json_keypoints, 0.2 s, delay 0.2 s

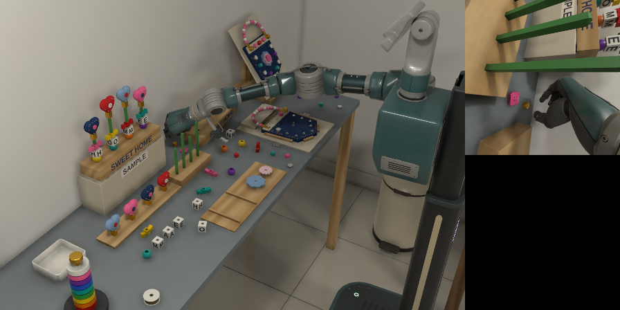R 817 32 50, 53 -36 -77, 56 83 -1, 11, tips 15 28 125, 16 65 125, 6 44 74, -10 40 66, -21 39 59. Base. Camera -147 1460 1155, 38 -73 -57, -89 -46 0
{"arm": {"points": [753.9, 75.5, 142.1, 808.3, 19.2, 49.8, 825.7, 45.0, 49.6], "thumb": [14.8, 28.2, 124.6], "index": [15.5, 65.1, 125.2], "middle": [6.4, 43.5, 74.2], "ring": [-9.7, 40.0, 65.7], "little": [-21.5, 39.3, 59.4]}, "base": [0.0, 0.0, 0.000]}

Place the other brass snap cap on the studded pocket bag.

{"arm": {"points": [753.6, 74.8, 136.9, 808.0, 18.7, 44.5, 825.7, 44.8, 44.4], "thumb": [14.8, 28.0, 124.6], "index": [15.3, 65.5, 125.2], "middle": [6.2, 43.2, 73.7], "ring": [-9.7, 40.0, 65.8], "little": [-21.3, 39.3, 59.5]}}
